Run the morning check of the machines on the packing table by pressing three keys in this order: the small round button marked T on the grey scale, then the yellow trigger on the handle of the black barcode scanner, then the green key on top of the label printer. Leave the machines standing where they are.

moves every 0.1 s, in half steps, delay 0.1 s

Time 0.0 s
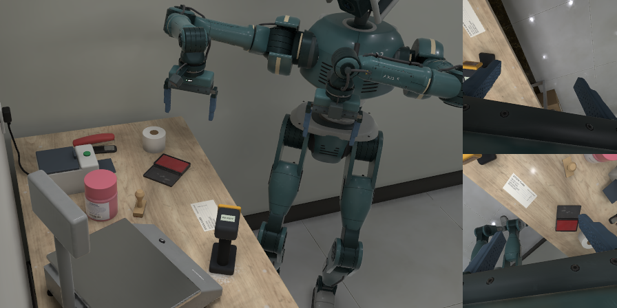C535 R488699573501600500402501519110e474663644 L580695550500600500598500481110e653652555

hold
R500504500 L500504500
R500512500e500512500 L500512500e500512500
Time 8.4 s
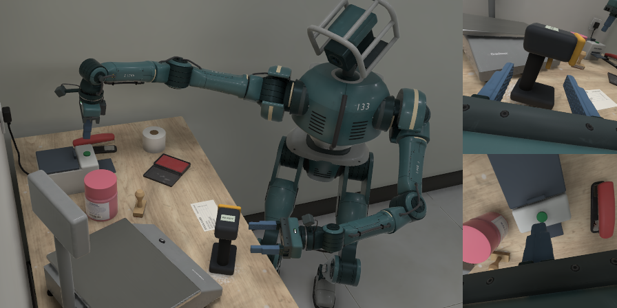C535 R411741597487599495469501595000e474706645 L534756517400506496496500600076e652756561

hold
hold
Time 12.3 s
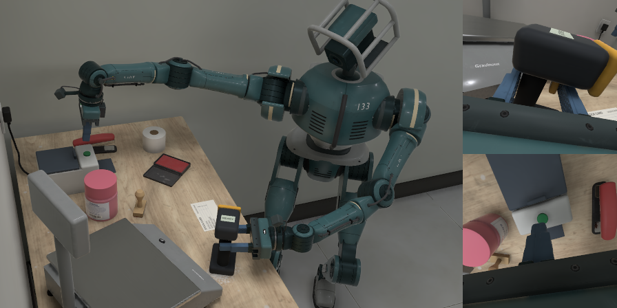C535 R411744596487599495469500595000e474707645 L515758515400505494494500600057e627750566

R493552502 L501500501500500500540
R496538502 L513500501500500500539
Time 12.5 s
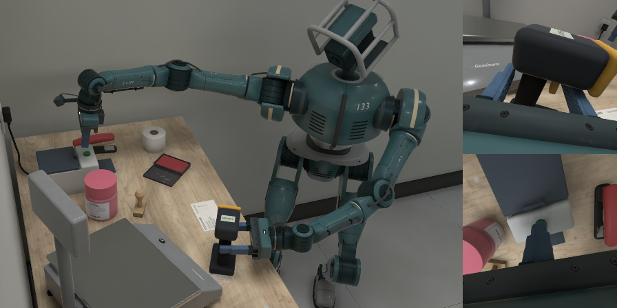C535 R409750597487599496469500595000e473709646 L515758515400505494494500600075e628750566

R497526500 L526498502
R500518500 L548496501
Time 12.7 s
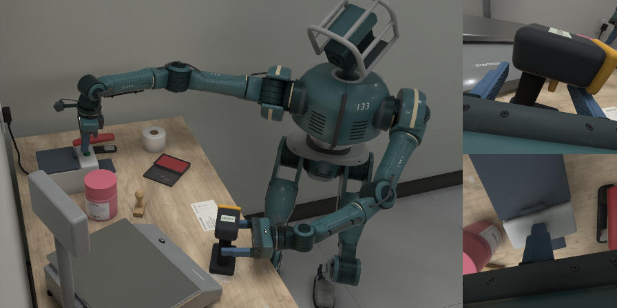C535 R409754597487599496469500595000e473710646 L516758516400505494494500600093e629751566

R501516499 L567496504
R500518500 L584498506
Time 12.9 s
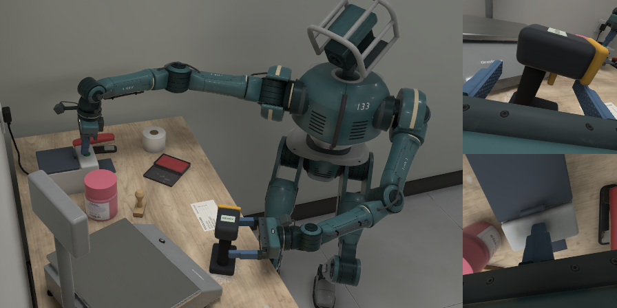C535 R409756597487599496469500595000e473711647 L522757516400505494494500600110e635753564

R500524500 L584498506e597514483
R500526500 L551500503
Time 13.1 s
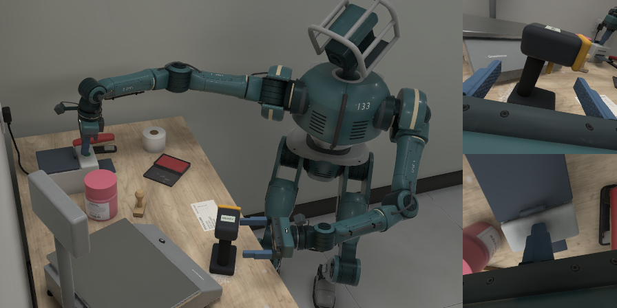C535 R409756597486599495469500595000e473711647 L532756517400505494494500600110e646756562

R500520500 L514502499
R500490500
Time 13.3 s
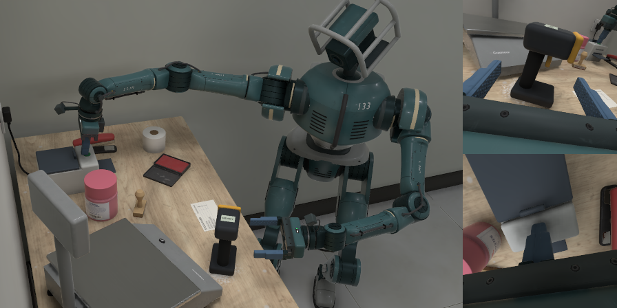C535 R409756597485599495469500595000e473711647 L536756517400505494494500600110e654756561

R500460500
R500456500
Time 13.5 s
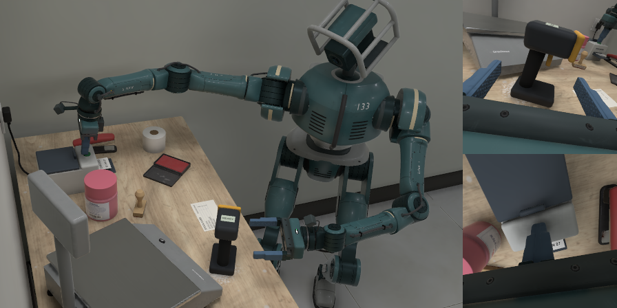C535 R409755597487599496469500595000e473711647 L536757517400505494494500600110e654757561

R503478500
R500498500
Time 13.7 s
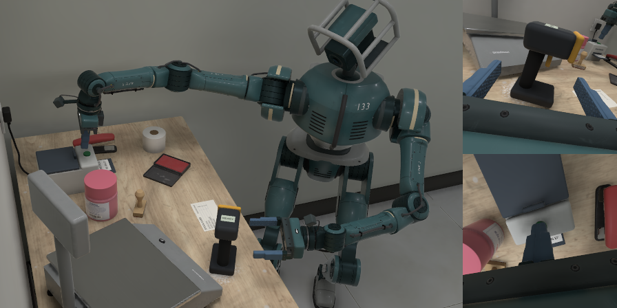C535 R409750597486599496469500595000e473709646 L536756517400505494494500600110e654757561

hold
hold
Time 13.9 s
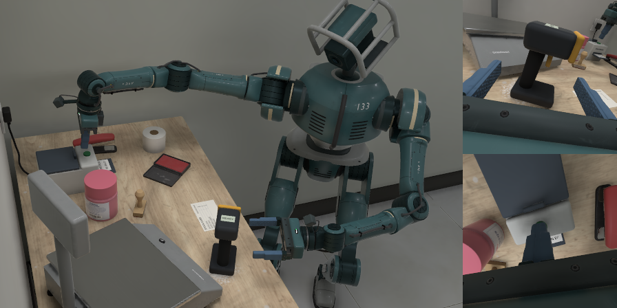C535 R409750597487599496469500595000e473709646 L536757517400505494494500600110e654756561

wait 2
R499500501
hold
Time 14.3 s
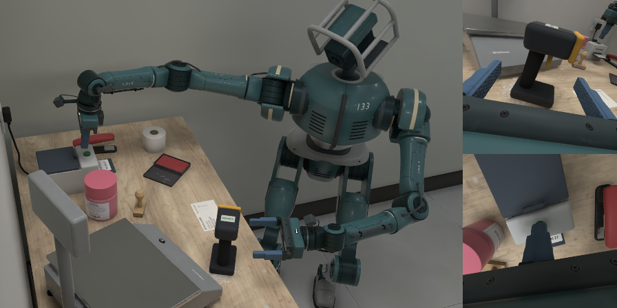C535 R409750597487599496469500595000e473709646 L536756517400505494494500600110e654756561

hold
hold
R503474500500500500540
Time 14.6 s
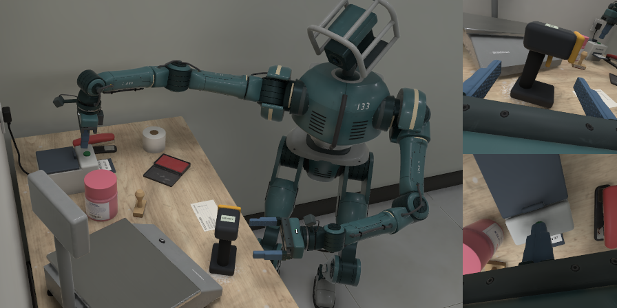C535 R409750597487599496469500595000e473709646 L536757517400505494494500600110e654756561

R509446502500500500540
R523424508500500500540
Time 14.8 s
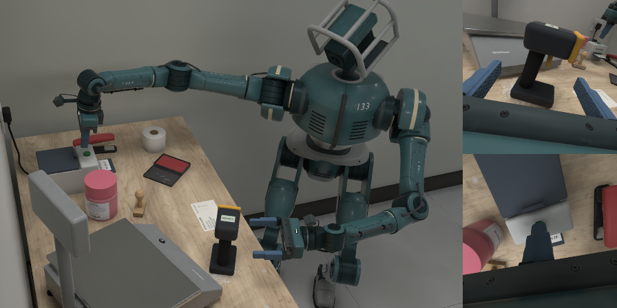C535 R409748597487599496469500595000e473709645 L536757517400505494494500600110e654756561

R533416514501500499540
R533430514500500500540
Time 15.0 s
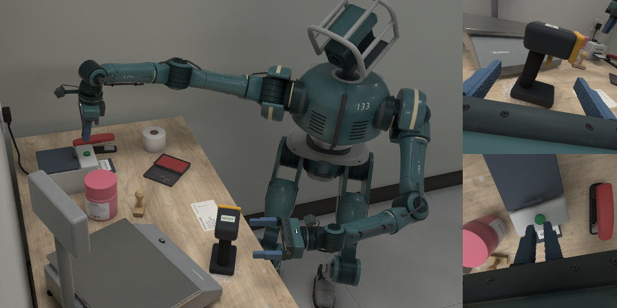C535 R411740597487599496469500595018e474707646 L536757517400505494494500600110e654756561

R527450512500500500540
R514476508501500499540
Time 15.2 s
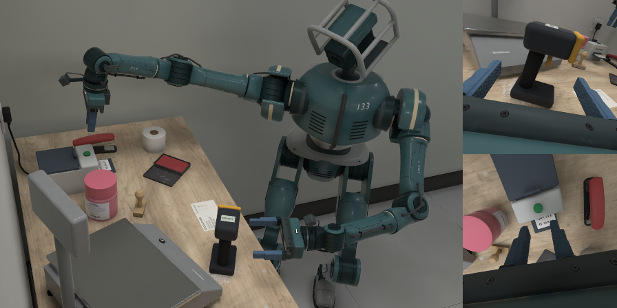C535 R415732599487599496469500595036e474705648 L536756517400505494494500600110e654756561

R506492503501500499540
R501500499500500500540 L500500500
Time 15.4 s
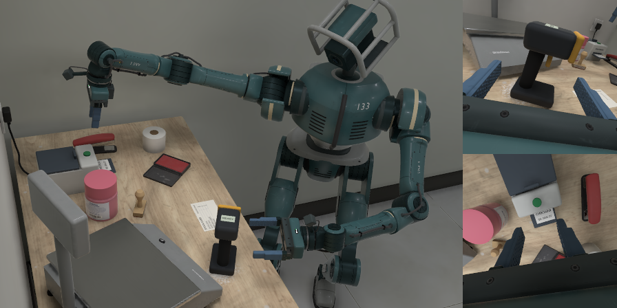C535 R417729600487599496469500595054e474705649 L536756517400505494494500600110e654756561

R500502500500500500540
R500502500500500500539e502494504
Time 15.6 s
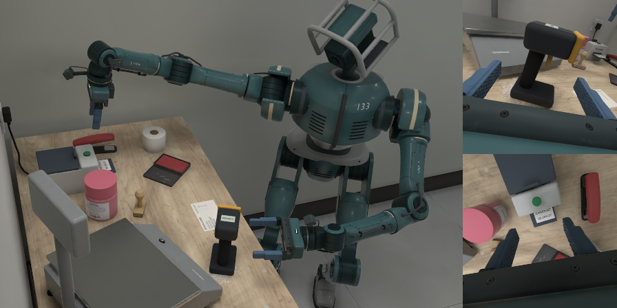C535 R417729600487599496469500595072e474705649 L536757517400505494494500600110e654756561

hold
hold
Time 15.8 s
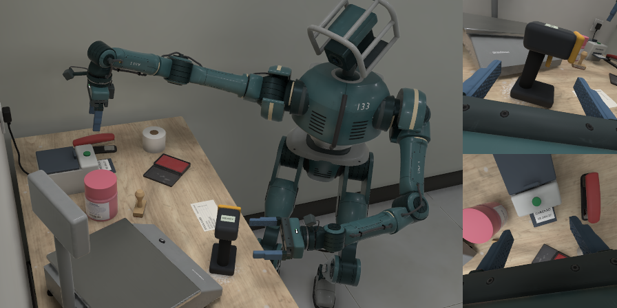C535 R417729600487599496469500595090e474705649 L536757517400505494494500600110e654756561

R500500500
hold
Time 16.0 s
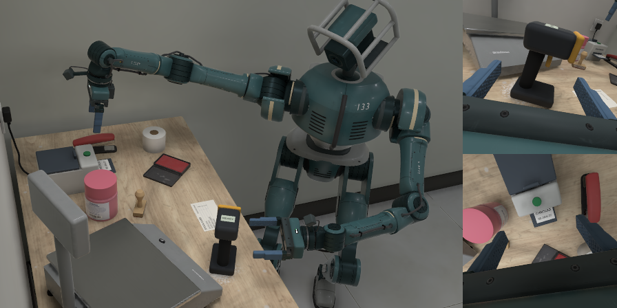C535 R417729600487599496469500595108e474704649 L536756517400505494494500600110e654756560

hold
hold
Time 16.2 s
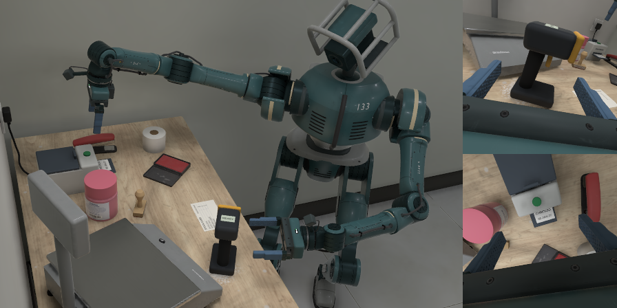C535 R417729600487599496469500595110e474704649 L536756517400505494494500600110e654756560

hold
hold
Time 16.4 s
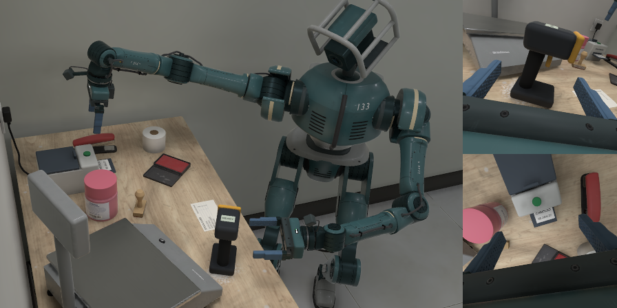C535 R417729600487599496469500595110e474704649 L536756517400505494494500600110e654756561

hold
hold
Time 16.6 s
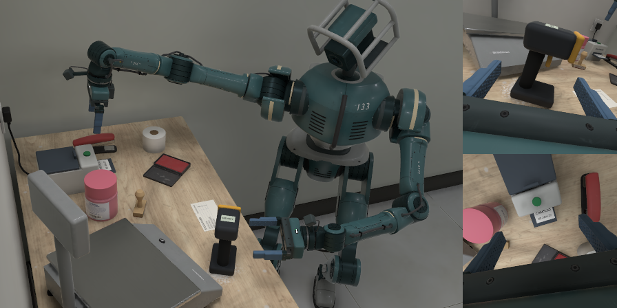C535 R417729600487599496469500595110e474704649 L536756517400505494494500600110e654756561

hold
hold
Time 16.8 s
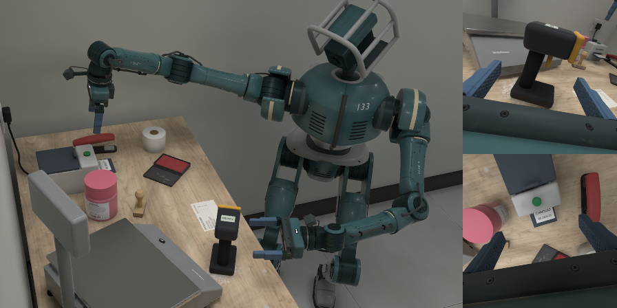C535 R417729600487599496469500595110e474704649 L536756517400505494494500600110e654757561

done
